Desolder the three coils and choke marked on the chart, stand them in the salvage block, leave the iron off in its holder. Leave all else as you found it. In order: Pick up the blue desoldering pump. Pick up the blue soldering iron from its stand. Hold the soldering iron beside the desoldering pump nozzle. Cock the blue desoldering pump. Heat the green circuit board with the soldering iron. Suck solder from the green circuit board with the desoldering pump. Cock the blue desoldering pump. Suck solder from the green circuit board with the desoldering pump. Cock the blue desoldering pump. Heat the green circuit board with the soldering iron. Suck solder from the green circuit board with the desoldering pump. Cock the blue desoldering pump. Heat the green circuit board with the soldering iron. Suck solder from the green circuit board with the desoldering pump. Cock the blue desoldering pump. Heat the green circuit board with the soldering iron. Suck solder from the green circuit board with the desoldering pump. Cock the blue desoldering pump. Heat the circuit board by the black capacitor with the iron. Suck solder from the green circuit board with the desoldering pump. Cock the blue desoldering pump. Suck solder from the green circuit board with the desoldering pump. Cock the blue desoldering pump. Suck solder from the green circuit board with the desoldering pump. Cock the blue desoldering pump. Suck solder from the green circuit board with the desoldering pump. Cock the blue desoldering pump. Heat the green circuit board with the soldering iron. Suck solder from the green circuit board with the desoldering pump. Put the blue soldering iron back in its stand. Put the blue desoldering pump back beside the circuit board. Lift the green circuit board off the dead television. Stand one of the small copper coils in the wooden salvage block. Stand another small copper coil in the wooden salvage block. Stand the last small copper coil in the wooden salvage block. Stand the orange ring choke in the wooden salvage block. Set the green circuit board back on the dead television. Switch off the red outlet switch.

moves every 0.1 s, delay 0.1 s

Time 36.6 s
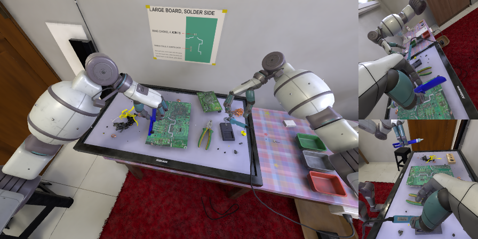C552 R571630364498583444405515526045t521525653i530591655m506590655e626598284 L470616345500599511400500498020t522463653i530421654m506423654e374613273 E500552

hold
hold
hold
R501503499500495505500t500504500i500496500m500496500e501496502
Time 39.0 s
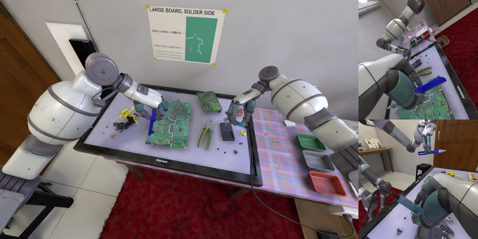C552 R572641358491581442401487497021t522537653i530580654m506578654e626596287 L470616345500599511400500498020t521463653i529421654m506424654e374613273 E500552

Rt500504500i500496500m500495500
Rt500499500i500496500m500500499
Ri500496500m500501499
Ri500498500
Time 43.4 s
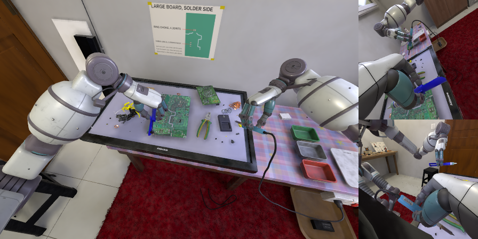C552 R575620337491581442401487497013t522541653i529574654m506575654e644588269 L470616345500599511400500498020t521463653i529421654m506424654e374613273 E500552

hold
hold
hold
hold
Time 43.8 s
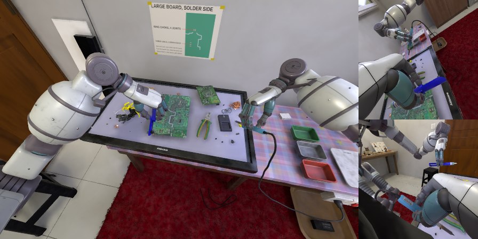C552 R575620337491581442401487497013t522541653i529574654m506575654e644588269 L470616345500599511400500498020t521463653i529421654m506424654e374613273 E500552

hold
R498500499501499500500 L500501499499499500500
R488502492505494499500 L501505496495495498500
R476504485509488498500 L501511491490490497500t498490498
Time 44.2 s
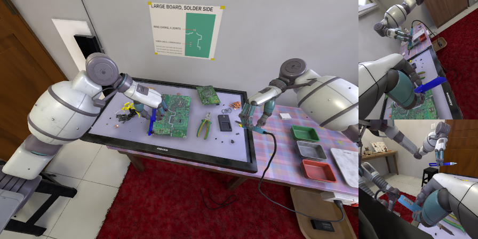C552 R575620337492582443401487496013t522541653i529574654m506575654e644588269 L470616344500600510400500497020t521463653i529421654m506424654e374613272 E500552

R469505480512484497500 L501514489487487496500
R468504480512484497500 L501514488486486496500
R469504480512484498500 L502512489486486496500
R470505480512484498500 L503512489486486497500
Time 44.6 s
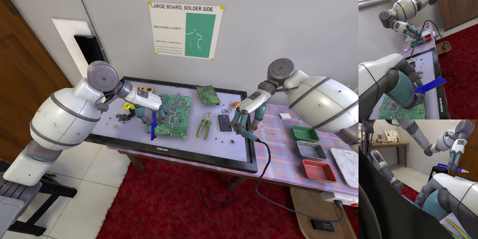C552 R563623330506590457404493473013t522541653i529574654m506575654e642591271 L471621339505600492402503479020t520463653i529422654m506424654e374617267 E500552

R470506479512484498500 L503512489486486497500
R469506479512484498500 L503512489486486497500
R469505479512484498500e491505509 L502511490486486497500
R470505480512484498500e490505510 L502511490486487497500
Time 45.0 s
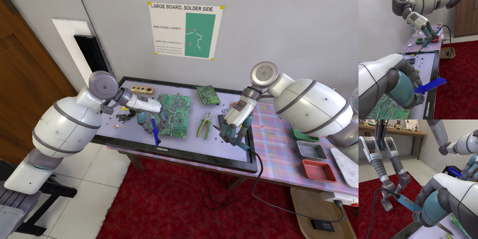C552 R553625323516595473411502454013t522541653i529574654m506575654e639593273 L473626335512596476408502462020t520463653i529422654m506424654e374620263 E500552

R471506480512484497500e489506510 L502511490486487497500
R471507479512484498500e490500512 L502511490487487498500
R471509479512484498500e492495515 L502510491486486498500
R472511480512484498500e490499515 L502510491486486498500t501490497
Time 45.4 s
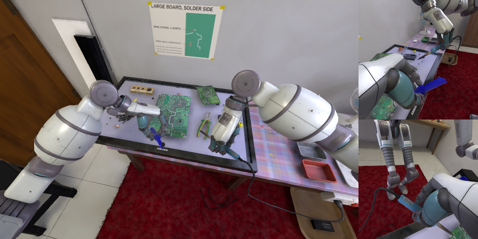C552 R540629315524597497426516435013t522541653i529574654m506575654e634594279 L474630329522589460418495444020t520463653i529422654m506424654e375624256 E500552

R470517479512484498500e484510512 L502510492486487498500
R468522478512484498500 L502509492486487498500
R468528477512484498500 L502509492486487498500
R469530478512484498500 L502510492486487498500
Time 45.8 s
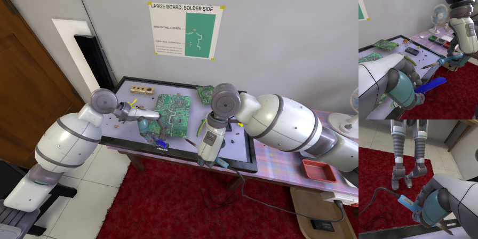C552 R528636307526595519443531424013t522541653i529574654m506575654e626599283 L475634326534578448429484431020t521463653i529422654m506424654e375627250 E500552

R469531478512484498500 L501509493486487498500
R470532479512484498500i500482493m501488494 L501509493485486498500
R470532479513484498500 L501509493485486498500
R470532478513484498500 L501509493486487498500e504508484
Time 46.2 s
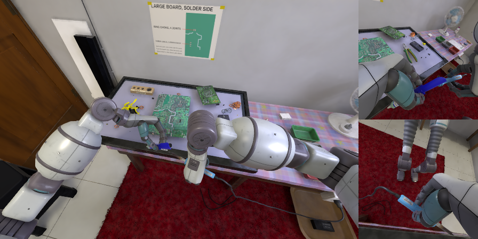C552 R516649300523589540462546420013t522541653i530574654m506575654e616608285 L477637322546566440443471423020t521463653i529422654m506424654e375629244 E500552

R471534477511485498500 L501509494486487499500
R472537477509487498500 L500509494485487499500
R472540478508490499500 L500509495485487499500
R471543477506492500500 L500510495485488499500
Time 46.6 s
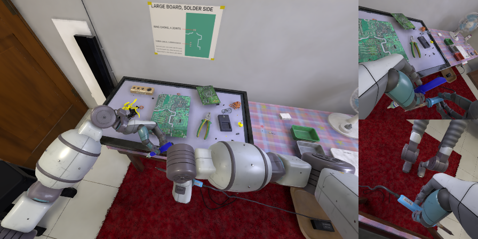C552 R504663292516580557480559422013t522541653i530574654m506575654e604617285 L477640320559552438456456422020t521463653i529422654m506424654e376632238 E500552

R472546475504493500500 L500509495485487499500
R474547476504494500500 L499509495485487499500
R477547480503495500500 L499510495486487499500
R481547487502497500500 L499510495485488499500
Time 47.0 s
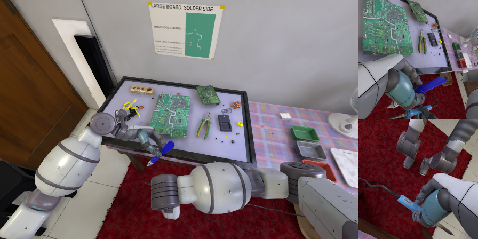C552 R493682283511576564487565425013t522541653i530574654m506575654e594627280 L478643318571538440469440426020t521463653i529422654m506424654e376633232 E500552

R487548494501498500500 L498510496485487499500
R491545498e493513484 L498510497485487499500
R496529500e498510485 L498510496485487499500
R498511500 L498511495485488499500
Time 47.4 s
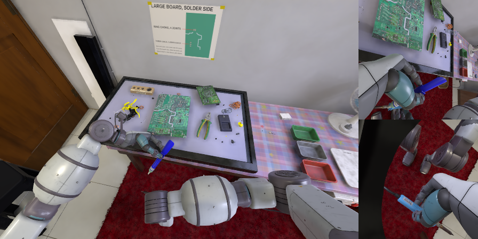C552 R487700281511575566490566426013t522541653i530574654m506575654e589633275 L478647317581525447481426435020t521463653i529422654m506424654e377635225 E500552

R500501501 L497511496485488500500
L496511496485488500500
L496511496485488500500
L496512496485488499500
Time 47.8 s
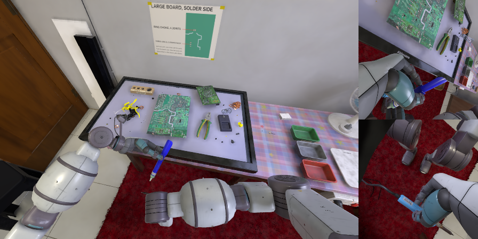C552 R487701281510575565489566426013t522541653i530574654m506575654e590633274 L477651315590514458490414450020t521463653i529422654m506424654e377636219 E500552

L496511496485488499500e505504484
L495512496484487500500
L495512496484487500500
L495513495485488500500
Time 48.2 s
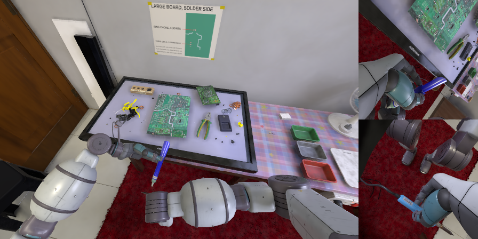C552 R487701281510575565489566426013t522541653i530574654m506575654e590633274 L475655314596506473497405469020t521463653i529422654m506424654e379637213 E500552

L494513495485488500500
L493513495485488500500
L493513495484488500500
L495514495485489500500
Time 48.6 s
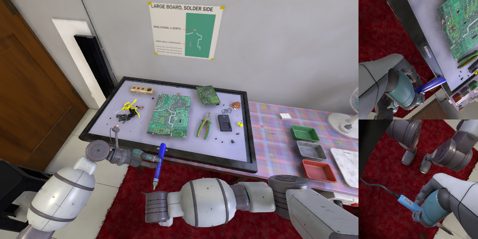C552 R487701281510575565489566426013t522541653i530574654m506575654e590633274 L473660313599502487500401487020t521463653i529422654m506424654e379637208 E500552

L502517495491493500500
L510520495496497500500
L514522496
R500500501 L515523497
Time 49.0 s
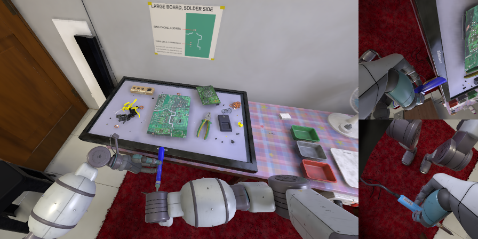C552 R487701281510575565489566426013t522541653i530574654m506575654e590633274 L474667312600500497500400501020t521463653i529422654m506424654e383639204 E500552

R500500509 L514523496
R501500519 L512522496
R501499527 L508518498
R501499528 L503515500
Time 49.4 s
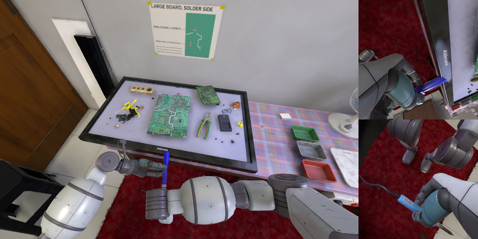C552 R488701286510575565489566426013t522541653i530574654m506575654e590631277 L480676310600500497500400501020t521463653i529422654m506424654e387641203 E500552

R500500519 L500508501
L500503500
L500500500
R500499500
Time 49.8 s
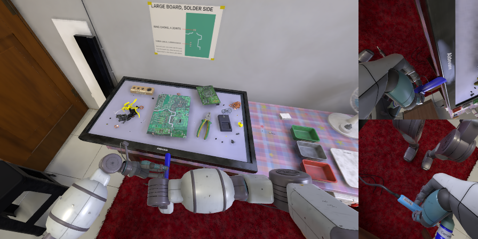C552 R488701292510575565489566426013t522541653i530574654m506575654e590630278 L480679310600500497500400501020t521463653i529422654m506424654e388641203 E500552

hold
hold
hold
hold
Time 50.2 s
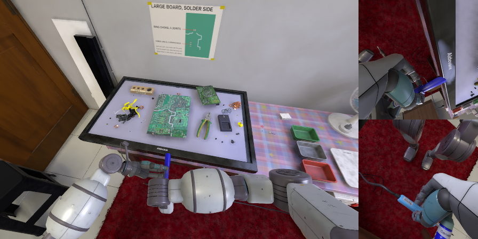C552 R488701292510575565489566426013t522541653i530574654m506575654e590630278 L480679310600500497500400501020t521463653i529422654m506424654e387641203 E500552

hold
hold
hold
hold
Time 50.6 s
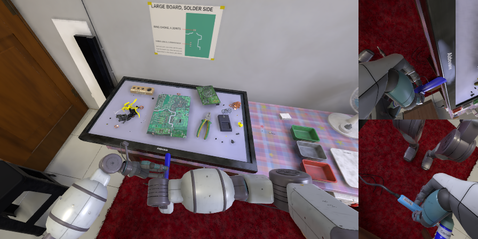C552 R488701293510575565489566426013t522541653i530574654m506575654e590630278 L480679310600500497500400501020t521463653i529422654m506424654e387641203 E500552

hold
hold
hold
R501500506 L499503502
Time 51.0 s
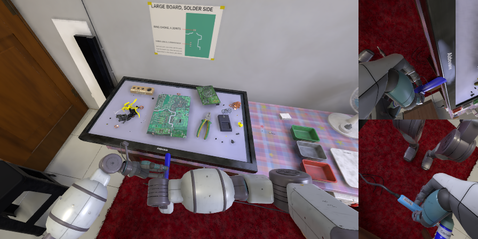C552 R488701293510575565489566426013t522541653i530574654m506575654e590630278 L480679310600500497500400501020t521463653i529422654m506424654e387641203 E500552

R502501513t502528489m500487494 L498505504499500500500
R502501517 L499504505
R501501516 L500501505
R500500514 L500500506
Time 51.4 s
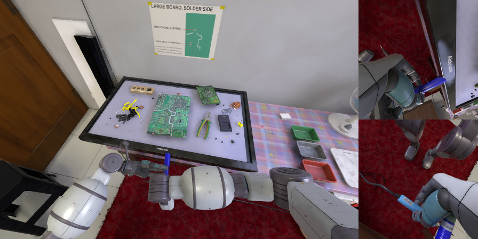C552 R488702297510575565489566426013t522541653i530574654m506574654e590629280 L479681311600500497500400502020t521463653i529422654m506424654e388642204 E500552

R500499513 L500500507
R501499515 L500499510
R501500518 L501499512
R501501521 L501499515
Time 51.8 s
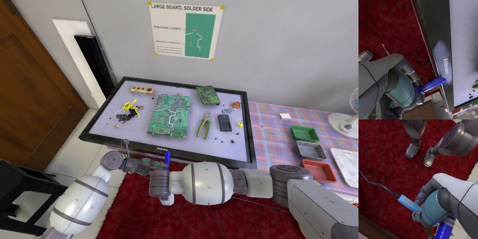C552 R488701302510574566490567427013t522541653i530574654m506574654e590627282 L479681315600500497500400502020t521463653i529421654m506424654e389642208 E500552

R501501522 L500499516
R501501523 L500498516
R502501522 L501498514
R502501520 L501499511
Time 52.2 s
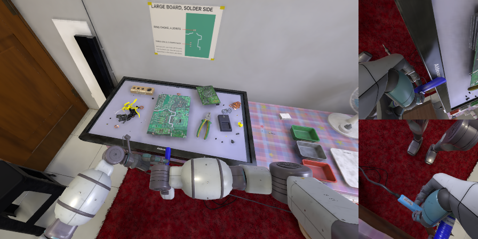C552 R488701309509573568490568428013t522541653i530574654m506574654e590626284 L480680321600500497500400502020t521462652i529421654m505423654e390643214 E500552

R502501518t503530488m501490496 L500499509t501493499m501508497
R501501515
R502501513
hold
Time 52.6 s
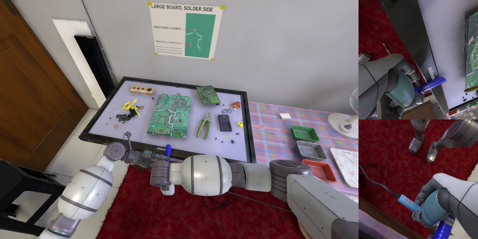C552 R488701312509572569491569429013t522542653i530575654m506575654e590625285 L480680324600500497501400502020t521462653i529421654m506422655e390643216 E500552

hold
hold
hold
L500500500t500494498i500505499m500506497
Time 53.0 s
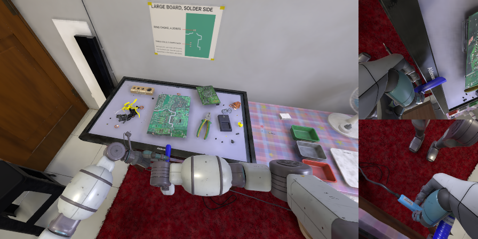C552 R488701312509571569491570429013t522542653i530575654m506575654e590625285 L480680324600501497501400502020t521462653i529421654m506422655e390643216 E500552

L500500499501500499500t500498500i500502500m500503499
L500500498502500499500t500501500i500499500m500500501
L499500498m500499500
L500500498501500500500t500501500
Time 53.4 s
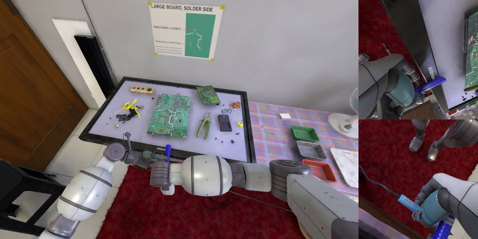C552 R488701312509571570491570429013t522542653i530575654m506575654e590625285 L479680324600500497500400500023t521463653i529418655m506421655e390643215 E500552

L500501499t500501500i500501499m500500499
Lt500503500i500500499m500498499
Lm500498500
hold
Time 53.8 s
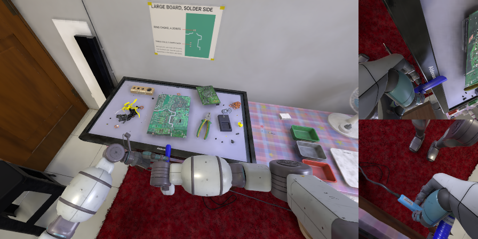C552 R488701312509571570491570429013t522542653i530575654m506575654e590625285 L479680323600500497500400499027t521465653i530416655m506419654e390643214 E500552

hold
Li499502500
L500501502
hold
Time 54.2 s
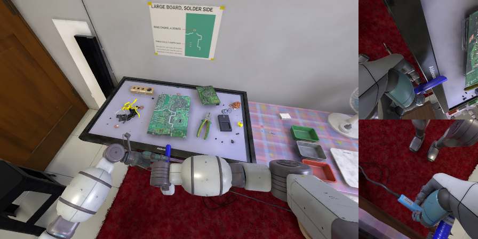C552 R488701312509571570491570429013t522542653i530575654m506575654e590625285 L479680323600500497500400499028t521466653i529416655m506418655e390643214 E500552

hold
Li500502499
hold
Li501502499
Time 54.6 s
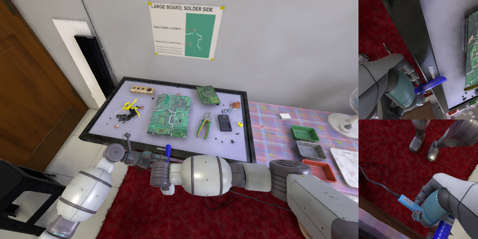C552 R488701312509571570491570429013t522542653i530575654m506575654e590625285 L479680323600500497500400499028t521466653i529416654m506418655e390644215 E500552

Li501502500
Lt500498500i501499500m500504499
Lt500496501m500505500
L500501502t500496500i500499500m500505500
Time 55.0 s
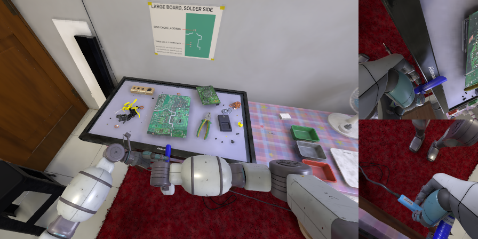C552 R488701312509571570491570429013t522542653i530575654m506575654e590625285 L479680323600500497500400499026t521465653i530416654m506420654e390644215 E500552

Lt500495500i500499500m500499500
Lt500498499m500501499
Lt501495499i500502500m500502499
Lt501496499i500502500
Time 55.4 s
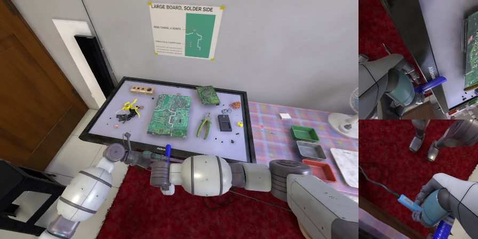C552 R488701312509571570491570429013t522542653i530575654m506575654e590625285 L479680324600500497500400499024t521462653i530415654m506421654e391644215 E500552

hold
hold
R501501501 L500501500
R501501491 L500501499
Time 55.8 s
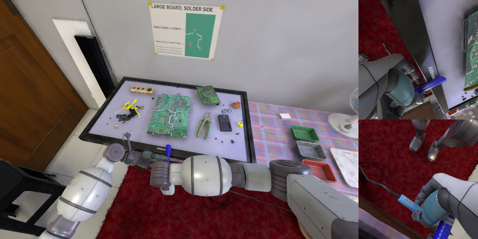C552 R488701312509571570491570429013t522542653i530575654m506575654e590626285 L479680324600500497500400499023t521462653i530416654m506421654e391644215 E500552

R501501481 L500501499t502496499
R500500472 L500500499
R499499463 L500498499
R500498459 L499495500
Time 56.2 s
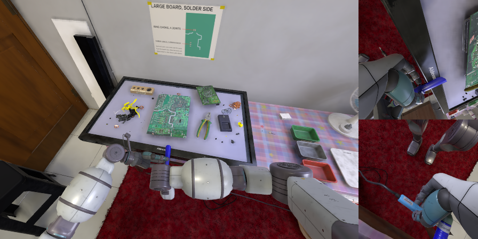C552 R488702303510574566490567426013t522542653i530575654m506575654e590628281 L479681323600500497500400499023t521462653i530416654m506422654e390643213 E500552

R507489461 L497484500
R515478468 L495472501
R522466485500499498500 L493465504502500500500e492496501
R526459500500498495500 L493466507504500500500
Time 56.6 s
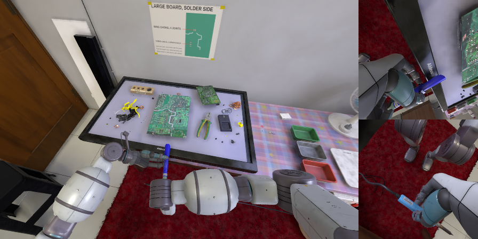C552 R492696289510575565489566426013t522542653i530575654m506575654e596628277 L478673323600500498500400499023t522461653i530415654m506422654e388642214 E500552

R528454511500498494500 L491470511510499500500
R529453512500498493500 L490472515516499500500
R529452513500498493500 L489474517520499500500
R529452513500498493500e514473521 L489474519521499500500
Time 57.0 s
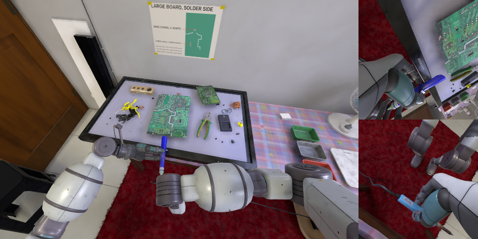C552 R503678291513574566497566425013t522542653i530575654m506575654e603620283 L474661328600501499501402483023t522461653i530415654m506422654e385641213 E500552

R528453515500498493500e513460533 L489475519520499500500
R527455517500498492500e511445545 L489475520520498500500
R523460523500498492500e507438547 L489476521520498500500
R517467530500499493500e503438544 L489477521521498500500
